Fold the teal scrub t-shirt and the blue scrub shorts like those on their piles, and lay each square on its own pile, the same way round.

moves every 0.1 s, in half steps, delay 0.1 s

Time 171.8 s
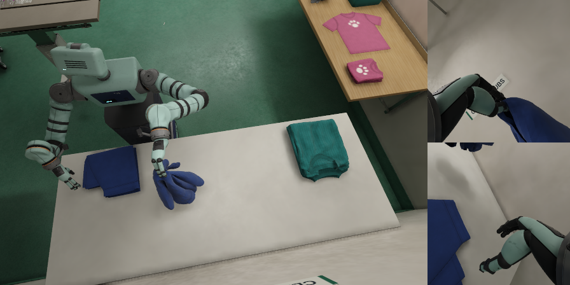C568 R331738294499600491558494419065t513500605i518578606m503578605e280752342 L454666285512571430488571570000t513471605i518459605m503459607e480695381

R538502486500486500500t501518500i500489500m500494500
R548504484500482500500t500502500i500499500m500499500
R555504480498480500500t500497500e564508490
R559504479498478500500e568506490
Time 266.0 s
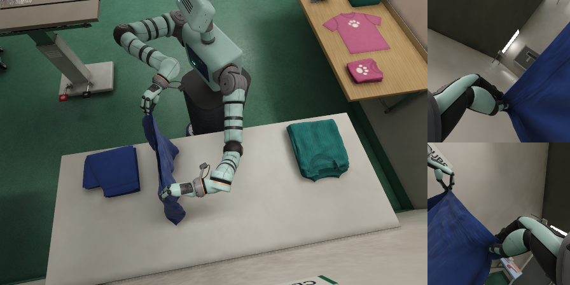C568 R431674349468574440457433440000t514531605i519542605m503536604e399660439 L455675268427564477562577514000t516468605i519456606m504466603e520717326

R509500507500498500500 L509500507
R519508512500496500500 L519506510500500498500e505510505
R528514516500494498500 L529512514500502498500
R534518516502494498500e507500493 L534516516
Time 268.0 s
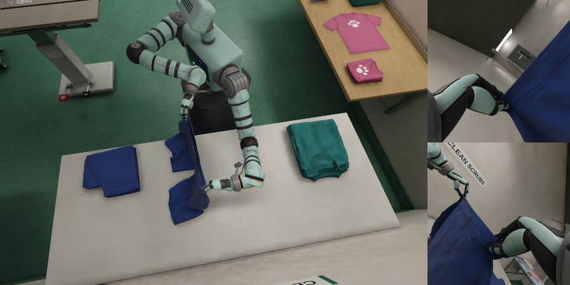C568 R465703359483578440468438428000t514531605i519542606m503536604e410672427 L489703278431569480568572514000t516468605i519456606m504466603e543737341

R500496504
hold
L502496502
hold
hold
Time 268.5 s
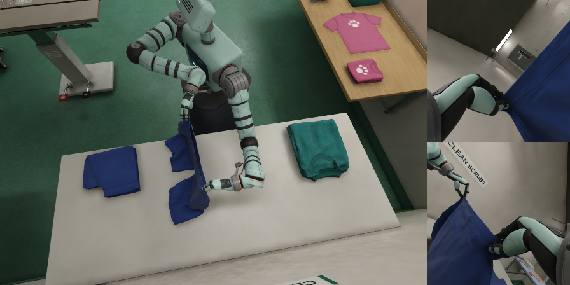C568 R465703359483578440468438428000t514531605i519542606m503536604e410672427 L489703278431569480568572514000t516468605i519456606m504466603e543737341

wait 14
L500496502
R498496504 L498496502 B499501500
R496496503 L496496503 B498501500
R496496503 L496496503 B497501500
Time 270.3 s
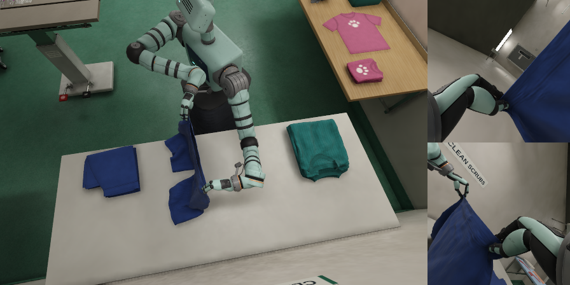C568 R465703359483578440468438428000t514531605i519542606m503536604e410672427 L489703278431569480568572514000t516468605i519456606m504466603e543737341

R495496505 L496494503 B497501500
R493496505 L494494501 B496502500
R490496503 L490496501 B496503500
R490496501 L490496501 B495503500
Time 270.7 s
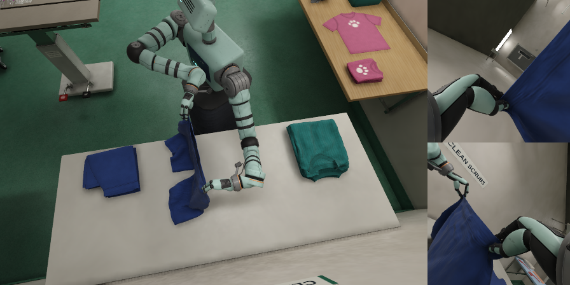C568 R465703359483578440468438428000t514531605i519542606m503536604e410672428 L489703278431569480568572514000t516468605i519456606m504466603e544737341

R488496501 L488496499 B494503500
R486496502 L486496500 B493503500
R485496504 L486494502 B493503500
R483496504e491492509 L484494502500500500500 B492504500
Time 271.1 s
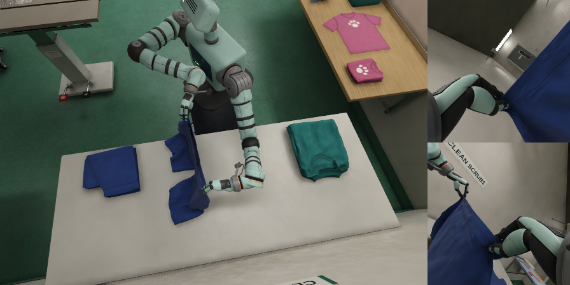C568 R465703359483578440468438428000t514531605i519542606m503536604e411672430 L489703278431569480568572514000t516468605i519456606m504466603e545737341

R482496502 L482496500 B492505500
R482496500 L482496498 B491505500
R480498500 L480496498 B490505500
R478496501 L480496500 B490505500
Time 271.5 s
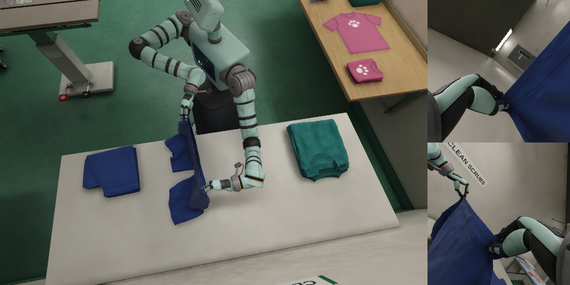C568 R465703359483578440468438428000t514531605i519542606m503536604e412671433 L489703278431569480568572514000t516468605i519456606m504466603e546736341

R478496501 L478494501e477498493 B490505500
R476496501 L476494499e475496493 B489505501
R474496501 L474496497e479496493 B488506501
R476494499 L476496499e481496494 B488506500
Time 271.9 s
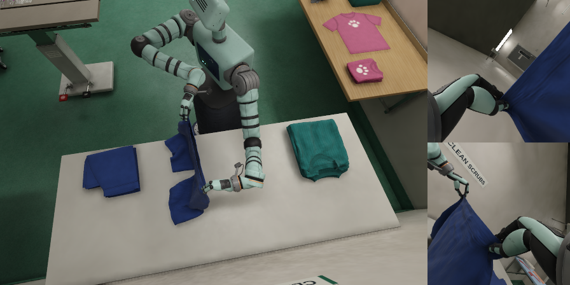C568 R464703359483578440468438428000t514531605i519542606m503536604e414671437 L489703278431569480568572514000t516468605i519456606m504466603e548736341

R476496499 L476494499e479496493 B488506500
R472496499 L472496497e477496493 B487507500
R470496498 L470496498e477496493 B487507500
R470496498 L472496499e477494493 B487507500
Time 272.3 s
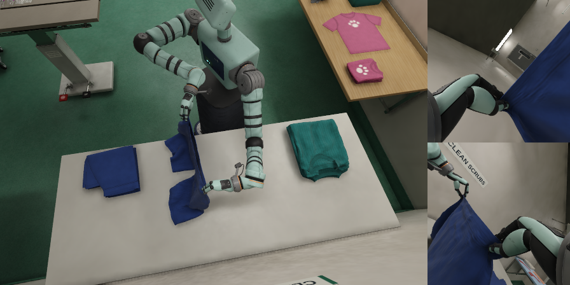C568 R465703358484578440468438428000t514531605i519542606m503536604e416671441 L489703277431569480568572514000t516468605i519456606m504466603e549736340

R470496500 L470494498e477494493 B486507500
R468496500 L470494496e475494493 B485507500
R470496498 L472494499 B486507500
R470494498 L470496498 B486508500
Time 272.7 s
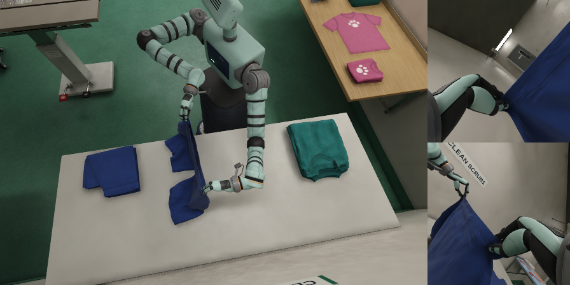C568 R464703358483578440468438428000t514531605i519542606m503536604e420671446 L489703277431569480568572514000t516468605i519456606m504466603e551735341

R468496498 L466496496 B485508500
R466496498 L468496496 B485508501
R468496498 L470494498 B485507501
R468496498 L468494498 B485507500
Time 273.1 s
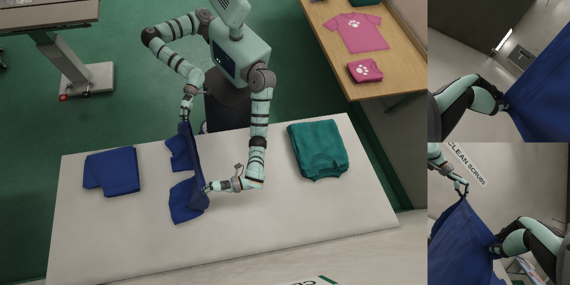C568 R465703358484578440468438428000t514531605i519542606m503536604e424671450 L489703277431569480568572514000t516468605i519456606m504466603e554734341

R468496500 L466494498 B485508500
R466496500e490492517 L468496496i495530481 B485508500
R468496496e490492517 L468496496 B485508500
R468496498 L470496496 B485508500
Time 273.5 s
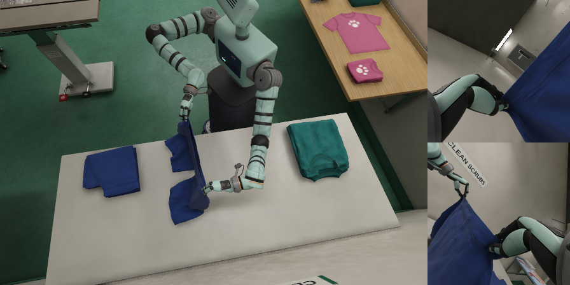C568 R464703358484578440468438428000t514531605i519542606m503536604e429671455 L489703277431569480568572514000t516468605i519456606m504466603e556732341

R468496498 L470496498 B485508500
R468496498 L468494498 B485507500
R468494500 L468494498 B485507500
R468494500 L468494498 B485507500
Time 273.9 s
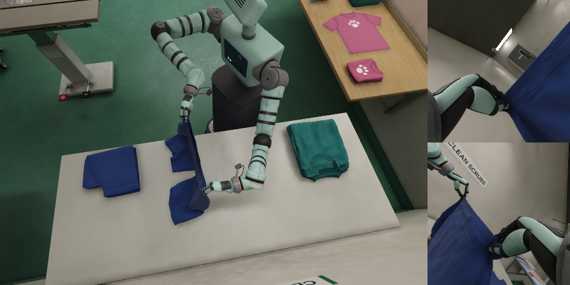C568 R465703357483578440468438428000t514531605i519542606m503536604e434671460 L489703276431569480568572514000t516468605i519456606m504466603e559730342

R470496498 L470494496 B486507500
R470496498 L472494497e468486498 B486507501
R472496499 L470496498 B486508501
R472496499 L472496499 B487507500
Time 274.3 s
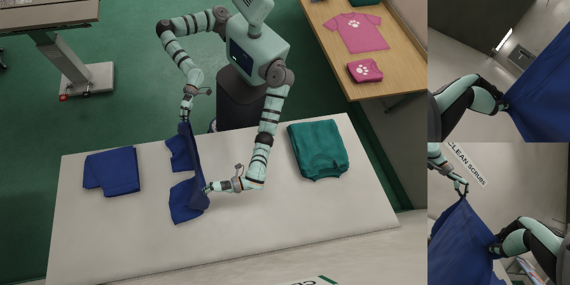C568 R464703357484578440468438428000t514531605i519542606m503536604e440672463 L489703276431569480568572514000t516468605i519456606m504466603e560727343

R472496499e497494508 L474494497 B487507500
R472496501 L472496499 B487506500
R474494501 L474494499 B488506500
R476496501 L476494499 B489506500
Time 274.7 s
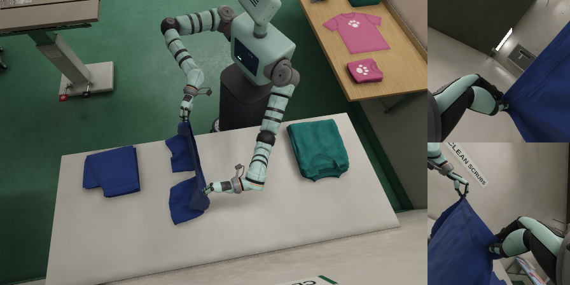C568 R465703357484578440468438428000t514531605i519542606m503536604e447671467 L489703276431569480568572514000t516468605i519456606m504466603e563724343

R476496499 L476494499 B489506500
R476496497 L478496497 B489506500
R478496499 L480494500 B490505500
R482496502 L482496500 B490505500
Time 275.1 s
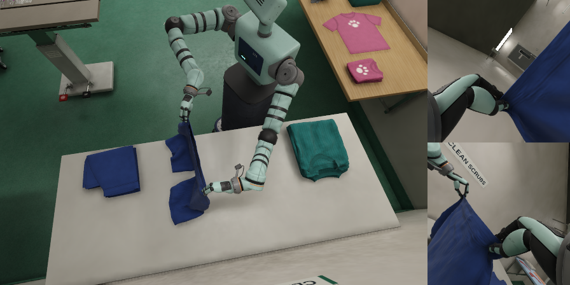C568 R464703357484578440468438428000t514531605i519542606m503536604e450672468 L489703276431569480568572514000t516468605i519456606m504466603e564722344

R480496502 L480496502 B490505500
R482496502 L482494502 B491504500
R484496502 L484494500 B492504500
R484496502 L484494500 B493504500
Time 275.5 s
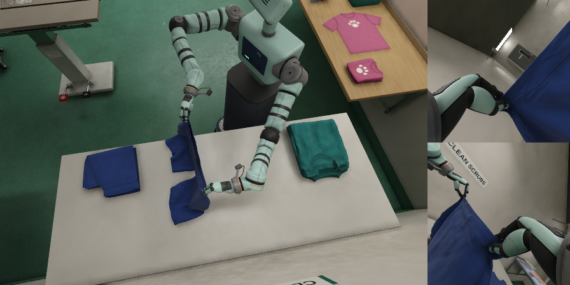C568 R465703357484578440468438428000t514531605i519542606m503536604e455672470 L489703276431569480568572514000t516468605i519456606m504466603e566720345

R486496500 L486496500 B493504500
R488496501 L488496501 B494503501
R492496503 L492494501 B495503500
R492496503 L492496503 B495502500
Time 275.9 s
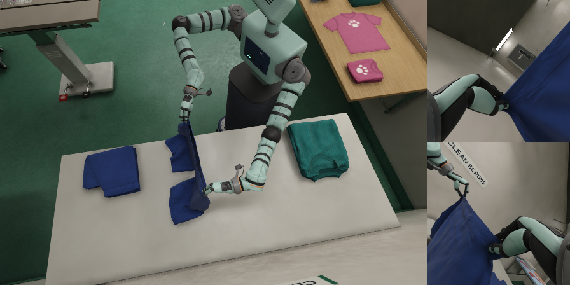C568 R465703356484578440468438428000t514531605i519542606m503536604e458672471 L490703275431569480568572514000t516468605i519456606m504466603e567717345

R490496503 L492496503 B496502500
R494496503 L494494503 B497502500
R496496503 L496494502 B497502500
R498496502 L498496502
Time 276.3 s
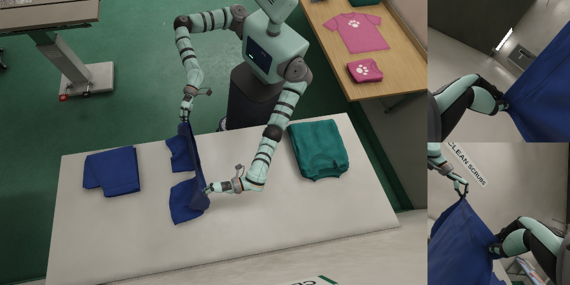C568 R465703356484578440468438428000t514531605i519542606m503536604e460672471 L489703276431569480568572514000t516468605i519456606m504466603e568716345

R500496504 B499500500
L500494504
hold
hold
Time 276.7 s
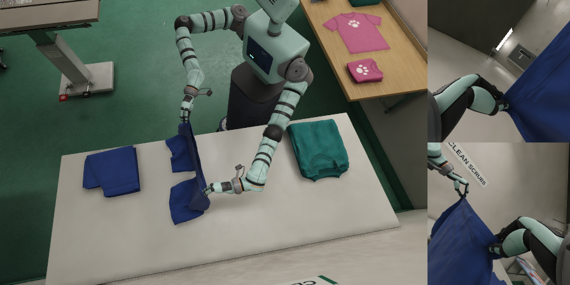C568 R465703356484578440468438428000t514531605i519542606m503536604e460672471 L489703275431569480568572514000t516468605i519456606m504466603e568715345

hold
hold
R503498504 L503496504
R509502505 L507502507
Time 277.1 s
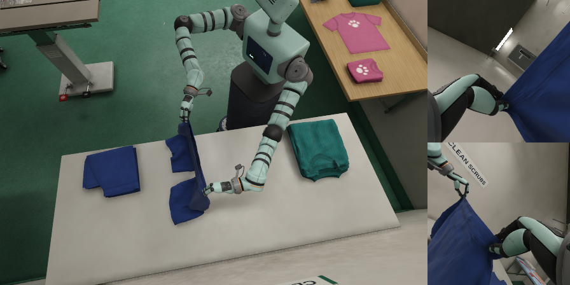C568 R465703356484578440468438428000t514531605i519542606m503536604e460672471 L489703275431569480568572514000t516468605i519456606m504466603e568715345

R517508508 L515508508
R525516509500502498500 L525514507500498498500
R531520510502502498500 L531520508
R539524511502502498500 L535524508
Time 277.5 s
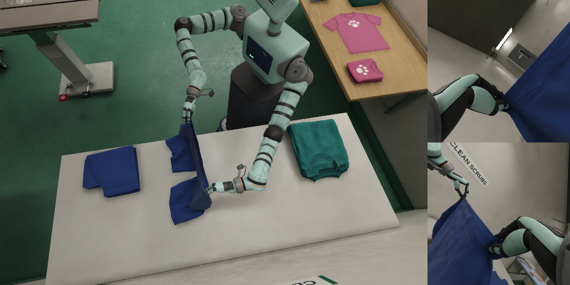C568 R468706357484578440468438428000t514531605i519542606m503536604e460675471 L492706276431570479568572515000t516468605i519456606m504466603e570719346

R541528509502502500500 L537528509500500498500
R541530509502502498500e506518485 L537530509500498498500
R541530511504502498500 L537530509500498498500
R541530511504502498500 L537530509
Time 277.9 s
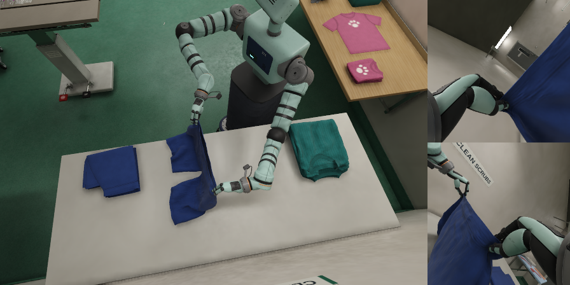C568 R477713358483580442466440428000t514531605i519542606m503536604e461679468 L500713277432571479569571516000t516468605i519456606m504466603e576727348

R541530511502502498500 L537530509500500498500
R541530509502502498500 L537530509500500496500
R541530509502502498500 L537530509
R539532509502504498500e513520479 L537530509500498498500
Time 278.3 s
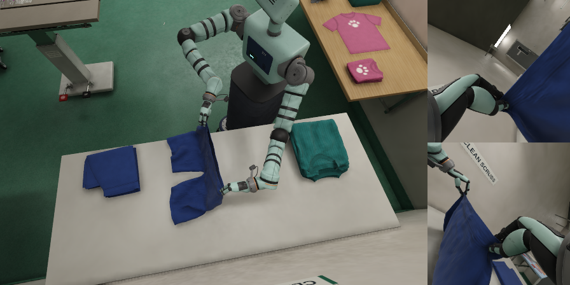C568 R486721360483581444464442427000t514531605i519542606m503536604e463685464 L509721278434572478570569516000t516468605i519456606m504466603e582733350

R539532509 L537532509
R539530509504502500500 L537532507502498498500
R539532509504502498500 L537532507
R539532509502502498500 L535532508500500498500
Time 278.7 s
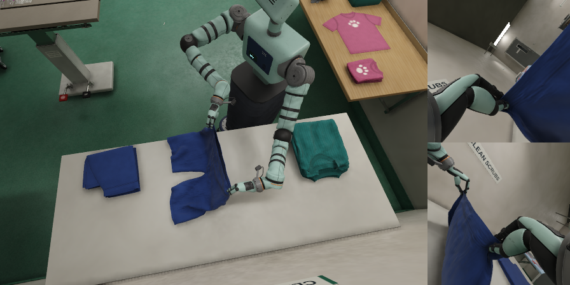C568 R496730361482583447462445426000t514531605i519542606m503536604e467692459 L518729280435573478571568518000t516468605i519456606m504466603e590740354

R539532509502502498500 L535532508500500496500
R539532509502502498500e521524480 L536532506e515514512
R539532509502502498500 L536532506500498496500e513512512
R537532509504502498500 L536532506501498494500e517512510
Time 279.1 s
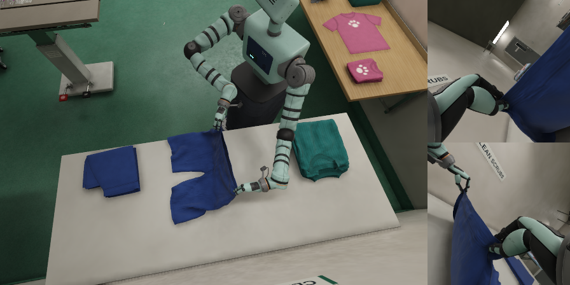C568 R503737362483584448460446426000t514531605i519542606m503536604e470697456 L525737281437574478572567519000t516468605i519456606m504466603e594743356

R537534509504502498500 L536532506501498492500
R537534507502502498500 L534532506503498492500
R537532507500504498500 L534532506503500492500
R537534507502504498500 L534532506501500492500
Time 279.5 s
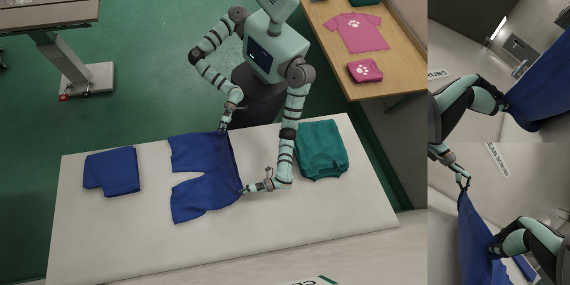C568 R513746363483585451457449426000t514531605i519542606m503536604e477706451 L534746281441578478575562521000t516468605i519456606m504466603e600747360

R537536507e528526483 L536534504501498490500
R536534506502502500500 L534534504503498490500
R537534507502502498500 L534534506503498492500
R536534506502502498500 L534534506501500492500
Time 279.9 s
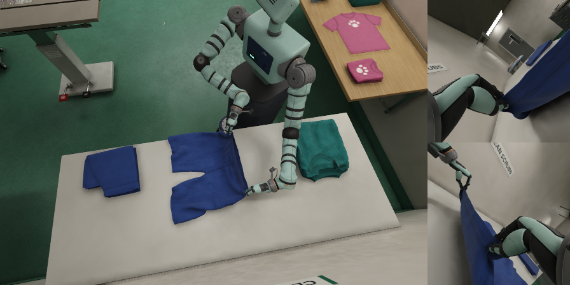C568 R520754364482586453456450426000t514531605i519542606m503536604e482711449 L540754282446582479579558523000t516468605i519456606m504466603e603748361

R536536506502502498500 L532534506501500492500
R534532506502502498500e531522490 L530530504503498492500
R530528506e527516489 L528526503503498492500
R522522505500502500500e523520497 L522520503
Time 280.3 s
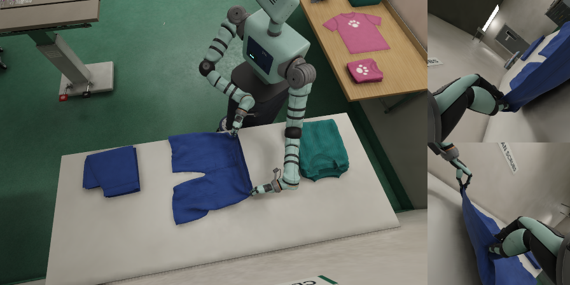C568 R528762365482587455454452426000t514531605i519542606m503536604e489718447 L548762283451585480581553524000t516468605i519456606m504466603e607749363

R516514504500502498500e520524502 L516514504500500496500
R509506505 L508506503
R503500504500500500500
hold
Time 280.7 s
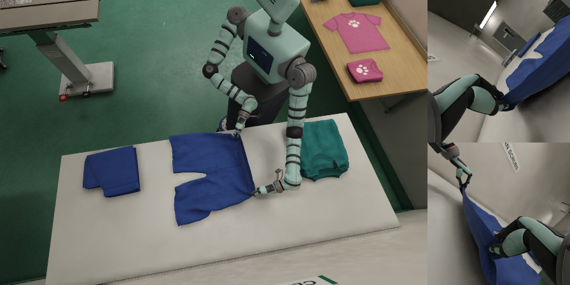C568 R531766365483588455452453426000t514532605i519542606m503536604e492722447 L551767283454586481583550525000t516468605i519456606m504466603e609749364

L502494502
hold
hold
R500496504
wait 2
R506502503502500500500 L504500502
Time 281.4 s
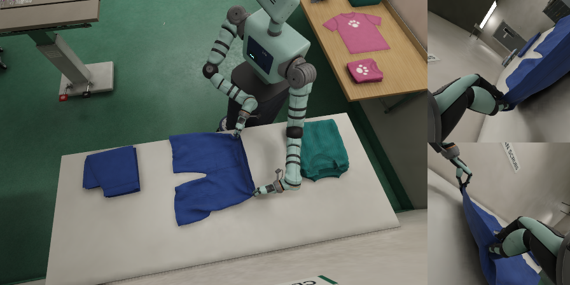C568 R531767365482588455452453426000t514532605i519542606m503536604e492722447 L551767283454587481583550525000t516468605i519456606m504466603e609749364

R512506503 L510506503500502498500
R518512504502500500500e518520500 L514512504500504498500
R522518505504500500500e526532505 L516518502500504498500
R524522505504502502500 L518522502500504496500
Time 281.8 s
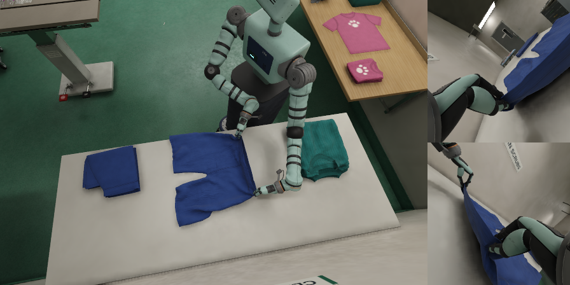C568 R535770365482589458452455425000t514532605i519542606m503536604e496727447 L554770283454587482584549523000t516468605i519456606m504466603e610749364

R524524505504502502500 L520524504500504496500
R522526505506500501500e528520501 L522526505500504496500
R522528505506498501500e530526506 L520526504501504494500
R518526504506498503500e528522503 L516524504
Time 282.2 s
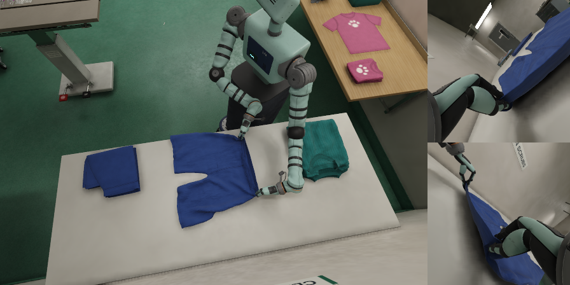C568 R540777366480590461453457423000t514532605i519542606m503536604e503732448 L558777283457589484586546521000t516468605i519456606m504466603e611749364

R514524504e524520503 L514522504500502496500
R510518503504500500500e519518506 L512518503500502496500
R508512503e517512506 L508512503
R503506504e510506503 L504504502
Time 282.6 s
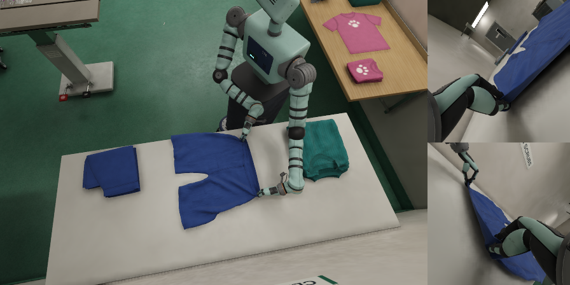C568 R542781366479591464453459422000t514532605i519542606m503536604e507735449 L561781283458590485587544520000t516468605i519456606m504466603e611749364

hold
hold
R500496502
R500496502502500500500i494471482 L502496502500502500500
Rt503531483i496480489m501496496 Lt501470484i497521489m500501498
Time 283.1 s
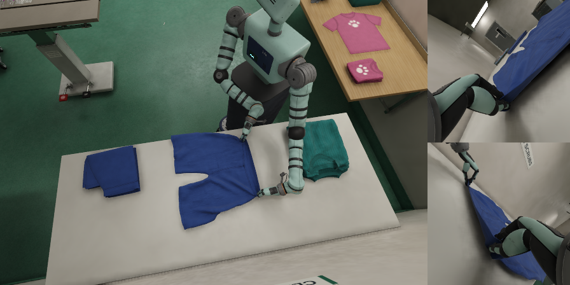C568 R542782366479591465453459421000t514532605i519542606m503536604e508736449 L561782284458590485588544519000t516468605i519456606m504466603e611748363

Rt500507496i499501498m500513501 Lt498493496i499498499m500487502
Rt499486499i499517500m499525501 Lt497513500i499484500m499477503
Rt498481500i499520500m500523502 Lt496519501i499481500m500473503
Rt498480500i498520499m501519500 Lt496522500i499482498m501478500
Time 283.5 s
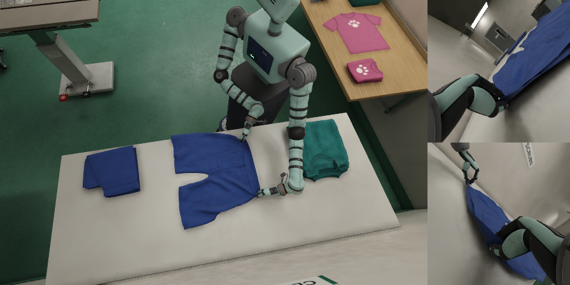C568 R542782366479591465453459421011t514528604i518551605m503552605e508736449 L561782283458590485588544519010t515471604i518448606m503450605e611748363

Rt499491500i499509499m501508500 Lt498511500i500492499m501489500
Rt500498500i500502500m500502500 Lt500503500i500499499m500497500
Ri501498500m500499500
Lt500498500m500502500
Ri500499500 Lt500499500m500501500
hold
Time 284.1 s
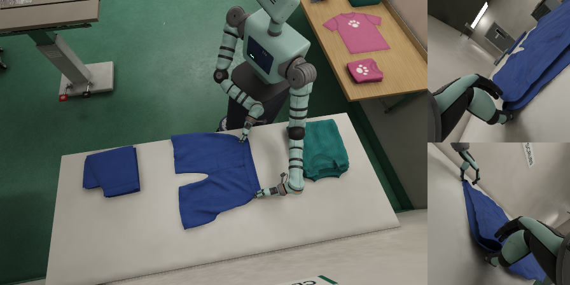C568 R542782366479591465453459421035t513515604i518563605m504563605e508736449 L561782283458590485588544519036t513485605i517437605m503437605e611748363

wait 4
L500496502
hold
hold
R509492505500496500500 L505490505500498498500
R515486506500494500500 L513482506500496496500
R517478506500492500500 L519476506500496496500
R519472506500490500500 L517472506500496496500
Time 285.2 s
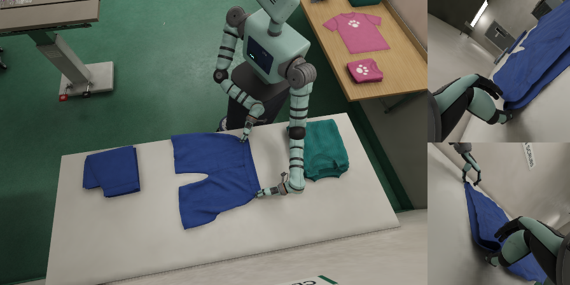C568 R544781366480591465455460420035t513515604i518563605m504563605e507736449 L562781284460590485588543521036t513485605i517437605m503437605e612749364

R511468505498488500500 L511466505500494496500
R502462502498488500500 L503460504500492498500e505504505
R498458502500490500500 L500458504500492500500
R498458504500490500500e477476493 L498458502500492502500
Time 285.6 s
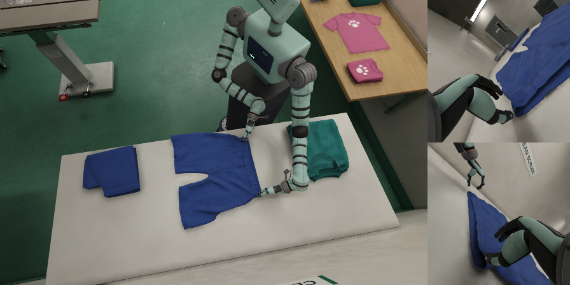C568 R546774367483591463462459417035t513515604i518563605m504563605e504734449 L565774284463591484588540525036t513485605i517437605m503437605e616749366

R500458502500490500500e477474491 L498458502500492502500
R498462502500490500500 L498460502500494500500
R498468502500492500500 L498466502500494500500
R498472502500494500500 L498472502
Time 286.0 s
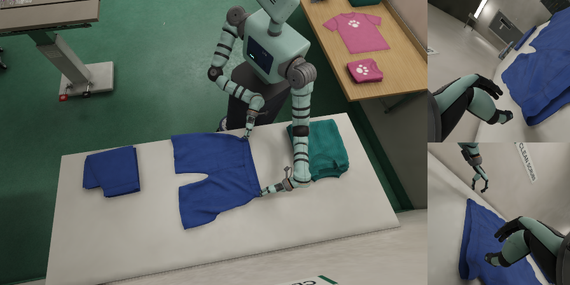C568 R546766367486591462469460414035t513515604i518563605m504563605e499729448 L564766284464591482586540530036t513485605i517437605m503437605e618749366

R498484504 L500484504
L500492504
hold
hold
R489492495e489476489 L500492504500494500500
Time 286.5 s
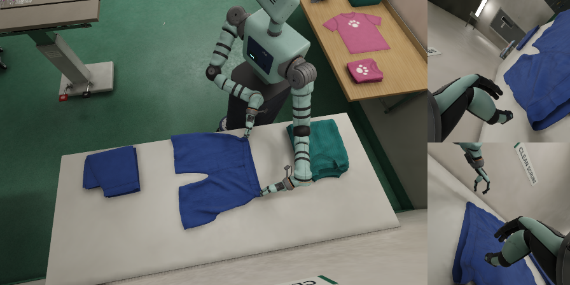C568 R545763367487592462471460413035t513515604i518563605m504563605e497728448 L564763284464591481586541532036t513485605i517437605m503437605e618749366

R474486485500498500500e476454483 L497486506502490498500
R460482477500494500500e471452488 L495480507504488498500
R451476472502494500500e468456494 L493474509504484497500
R444472467502494500500e468456498 L493472511504480497500
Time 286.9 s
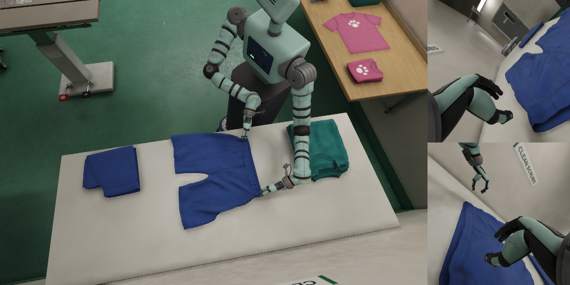C568 R540761363488591461473460413035t513515604i518563605m504563605e492720446 L564761285466592480584539538036t513485605i517437605m503437605e619749366

R438472464502492498500e468454500 L493470509504480497500
R436470462502492498500e472452501 L493468509504480497500
R436470462500494500500e478456499 L493470511504478497500
R436470462500494500500e482458498 L495470511504478497500
